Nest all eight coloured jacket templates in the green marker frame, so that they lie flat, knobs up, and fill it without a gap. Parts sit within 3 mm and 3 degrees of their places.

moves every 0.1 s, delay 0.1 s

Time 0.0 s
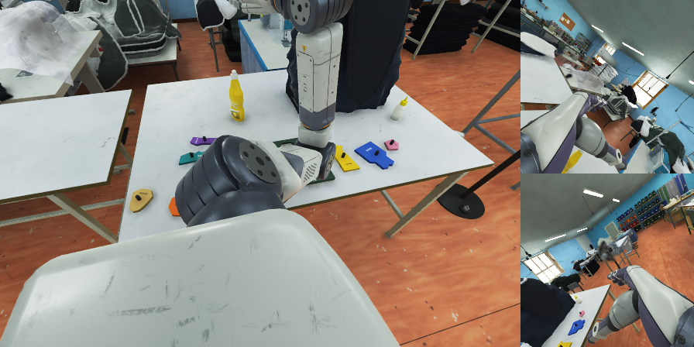C550 R615561251486526596597483519096t515488623i521606624m504606625r487607622l472604602e565622167 L502518399507515599599512491096t515512623i521394624m504394625r487393622l472396602e537596345 E576551

hold
R500498500 L500498500
R500494500e500494500 L500494500e500494500
R500487500e499487500 L500487500e500487500
R500480500e499480500 L500480500e500480499
R500475500e502476500 L500475500e501475501
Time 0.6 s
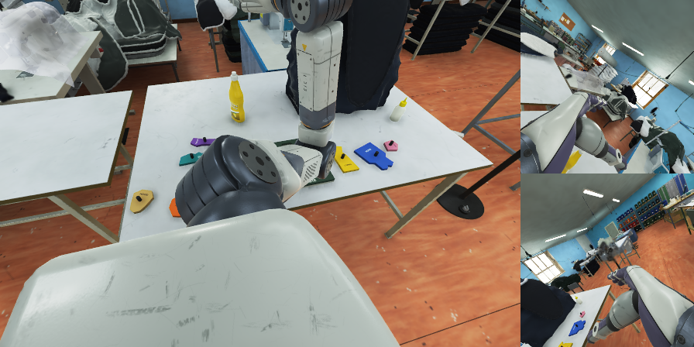C550 R615560251486526596597483519096t515488623i521606624m504606625r487607622l472604602e565622168 L502517399507515599599512491096t515512623i521394624m504394625r487393622l472396602e537596345 E576551

R500471500e505474501 L500472500e501472503
R500474500e503475500 L500474500e501474502
R500475500e502476500 L500475500e501475501
R500478500e499478499 L500478500e500478500
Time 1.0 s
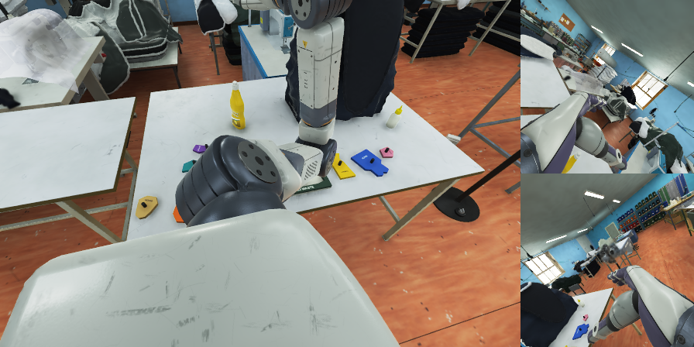C550 R615559251486526596597483519096t515488623i521606624m504606625r487607622l472604602e567622168 L502516399507515599599512491096t515512623i521394624m504394625r487393622l472396602e537594346 E576551

R500479500e499478500 L500478500e500478500
R500479500e499478500 L500478500e500478500
R500477500e500477500 L500477500e500477500
R500477500e500477500 L500478500e500478500
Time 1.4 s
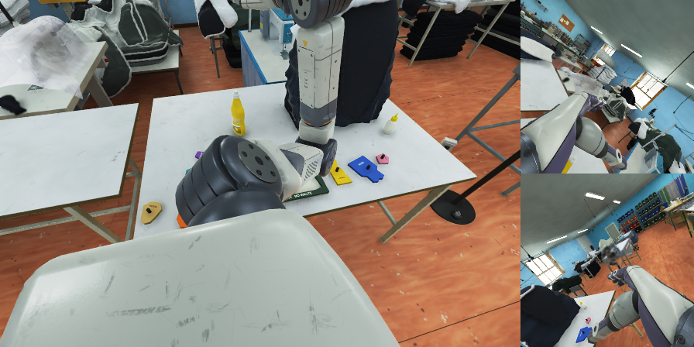C550 R615559251486526596597483519096t515488623i521606624m504606625r487607622l472604602e567622168 L503516399507515599599512491096t515512623i521394624m504394625r487393622l472396602e537594346 E576551

R500478500e499478500 L500478500e500478499
R500478500e499478500 L500478500e500478499
R500477500e500477500 L500477500e500477500
R500478500e499477500 L500478500e499478500
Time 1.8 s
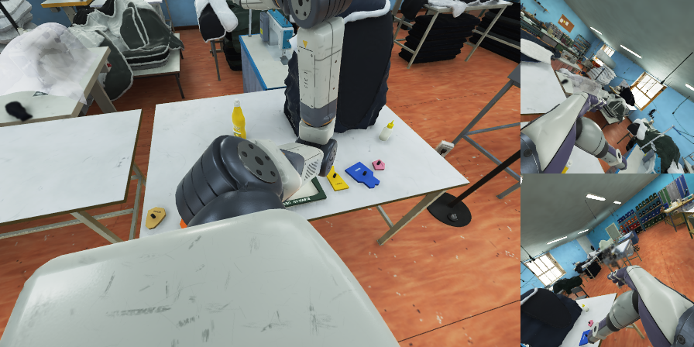C550 R615559251486526596597483519096t515488623i521606624m504606625r487607622l472604602e567622168 L503516399507515599599512491096t515512623i521394624m504394625r487393622l472396602e537594346 E576551

R500479500e498478500 L500479500e499479499
R500482500e495480499 L500482500e499482497
R500487500e495484499 L500487500e499487497
hold
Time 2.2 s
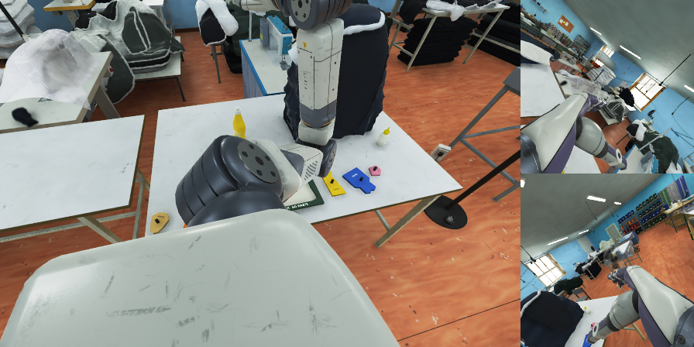C550 R615560251486526596597483519096t515488623i521606624m504606625r487607622l472604602e566622168 L502517399507515599599512491096t515512623i521394624m504394625r487393622l472396602e537595346 E576551

hold
hold
hold
hold
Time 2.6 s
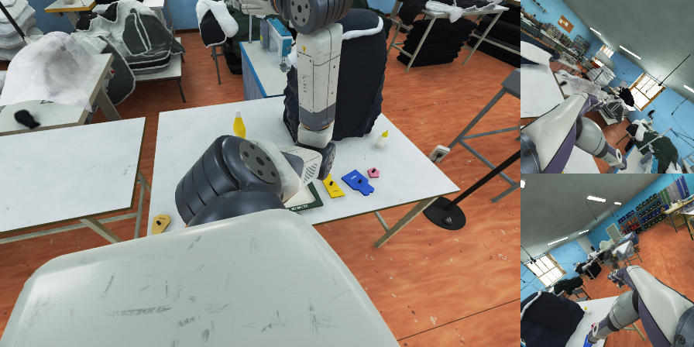C550 R615561251486526596597483519096t515488623i521606624m504606625r487607622l472604602e565622167 L503518399507515599599512491096t515512623i521394624m504394625r487393622l472396602e537596345 E576551

hold
B500500501
B500500506
B500500512
R500499500 B500500519
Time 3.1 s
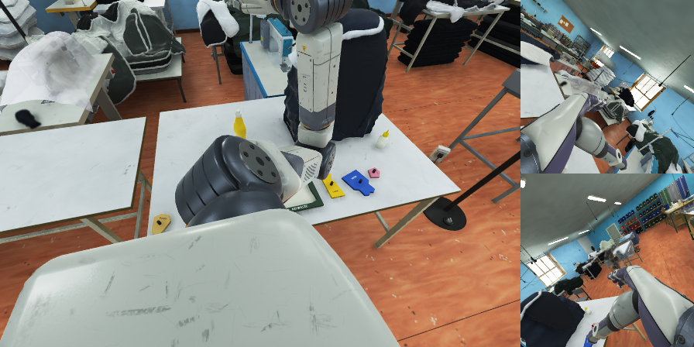C550 R615561251486526596597483519096t515488623i521606624m504606625r487607622l472604602e565622168 L502518399507515599599512491096t515512623i521394624m504394625r487393622l472396602e537596345 E576551

B500500525
B500500532
B500500538
B500500544
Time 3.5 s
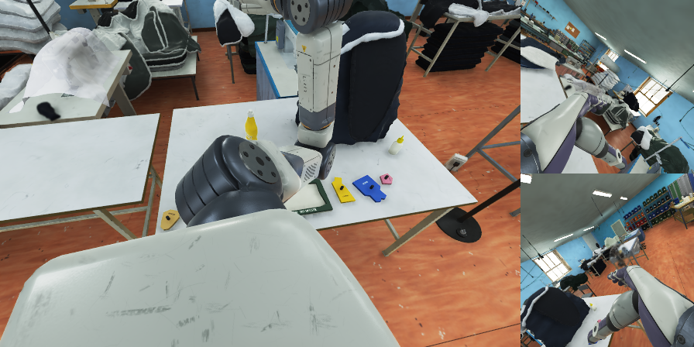C550 R616560251486526596597483519096t515488623i521606624m504606625r487607622l472604602e565622168 L502518399507515599599512491096t515512623i521394624m504394625r487393622l472396602e537596345 E576551

B500500550
B500500555
B500500560
B500500564
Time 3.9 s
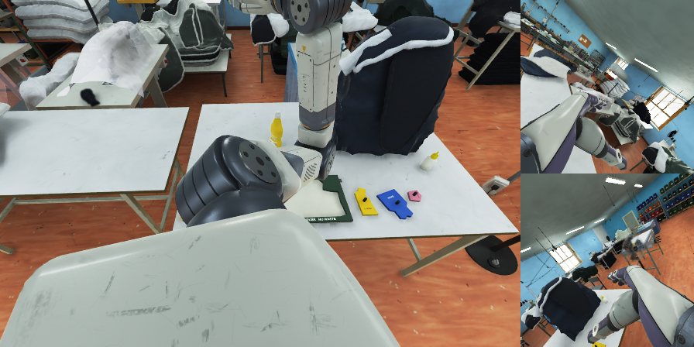C550 R616560251486526596597483519096t515488623i521606624m504606625r487607622l472604602e565622168 L502518399507515599599512491096t515512623i521394624m504394625r487393622l472396602e537596345 E576551

B500500569
B499500572
B499500576
B500500580
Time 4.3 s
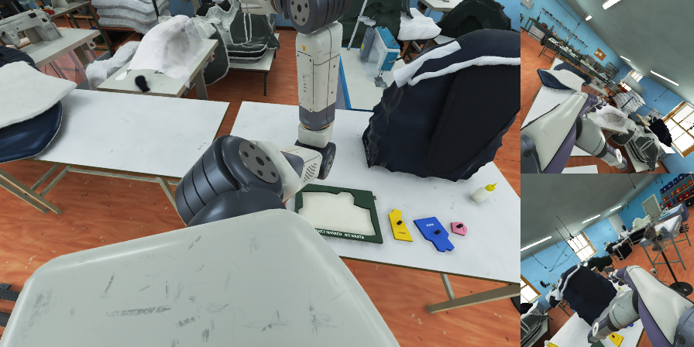C550 R616560251486526596597483519096t515488623i521606624m504606625r487607622l472604602e565622167 L502518399507515599599512491096t515512623i521394624m504394625r487393622l472396602e537596345 E576551

B500500583
B500500584
B500500586
B500500588
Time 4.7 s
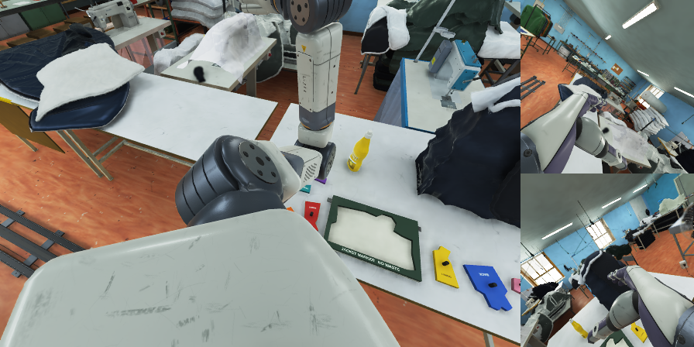C550 R616560251485526596597483519096t515488623i521606624m504606625r487607622l472604602e565622167 L502518399507515599599512491096t515512623i521394624m504394625r487393622l472396602e537596345 E576551

B500501588
B500501587
B499500587
B500500587
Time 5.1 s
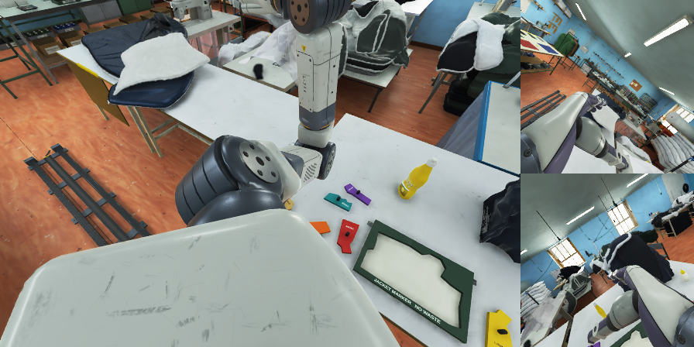C550 R616560251485526596597483519096t515488623i521606624m504606625r487607622l472604602e565622167 L502518399507515599599512491096t515512623i521394624m504394625r487393622l472396602e537596345 E576551

B500500585
B500500583
B500500581
B500500578
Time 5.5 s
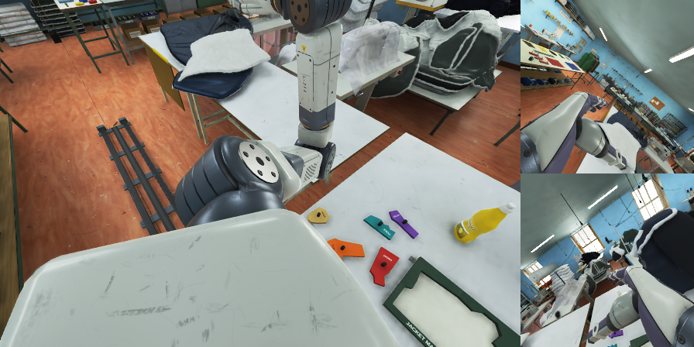C550 R616560251485526596597483519096t515488623i521606624m504606625r487607622l472604602e565622168 L502518399507515599599512491096t515512623i521394624m504394625r487393622l472396602e537596345 E576551

B500500576
B500500571
B500500566
B500500562
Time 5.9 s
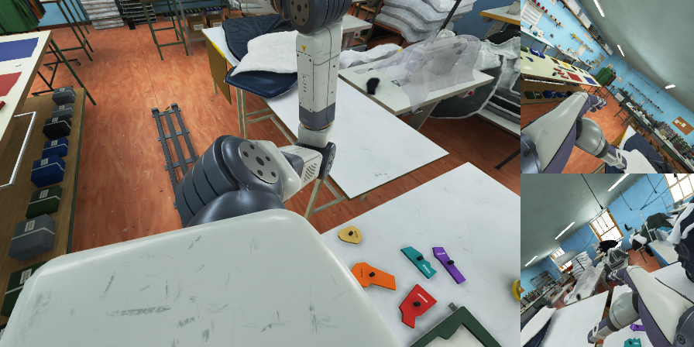C550 R616560251486526596597483519096t515488623i521606624m504606625r487607622l472604602e566622167 L502518399507515599599512491096t515512623i521394624m504394625r487393622l472396602e537596345 E576551

B500500558
B500500553
B500501547
B500501542
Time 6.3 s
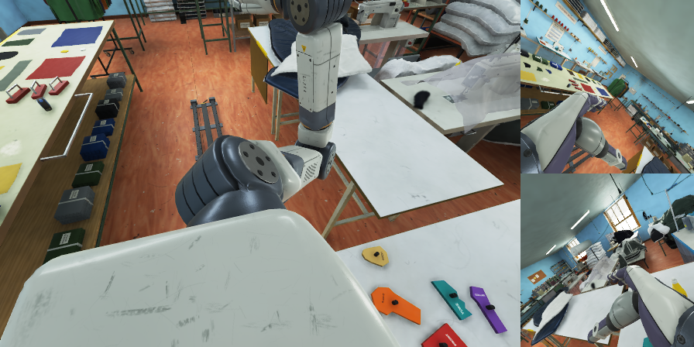C550 R616560251486526596597483519096t515488623i521606624m504606625r487607622l472604602e566622167 L502518399507515599599512491096t515512623i521394624m504394625r487393622l472396602e537596345 E576551

B500500536
B500500529
B500500522
B500500516
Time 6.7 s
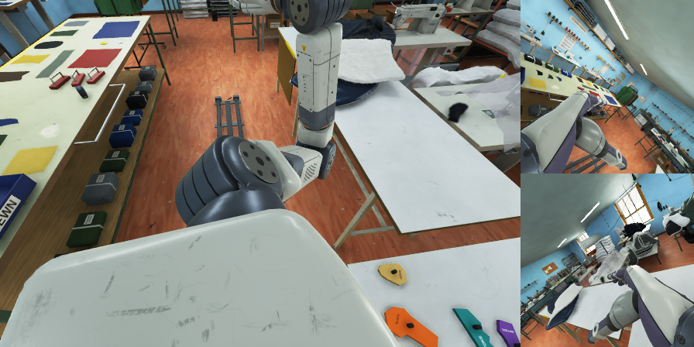C550 R616560251486526596597483519096t515488623i521606624m504606625r487607622l472604602e566622167 L502518399507515599599512491096t515512623i521394624m504394625r487393622l472396602e537596345 E576551

B500500510
hold
hold
hold
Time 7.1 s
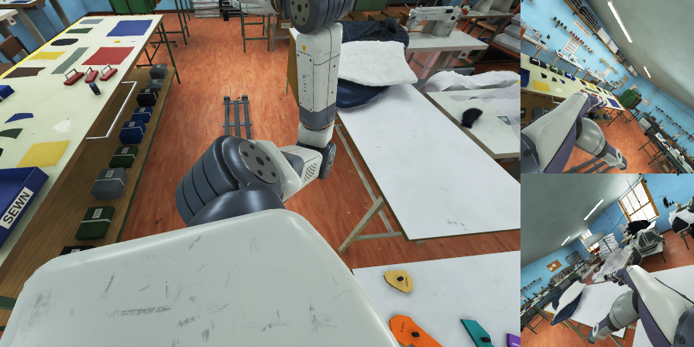C550 R616560251486526596597483519096t515488623i521606624m504606625r487607622l472604602e566622167 L502518399507515599599512491096t515512623i521394624m504394625r487393622l472396602e537596345 E576551

hold
hold
hold
E492500
E473500
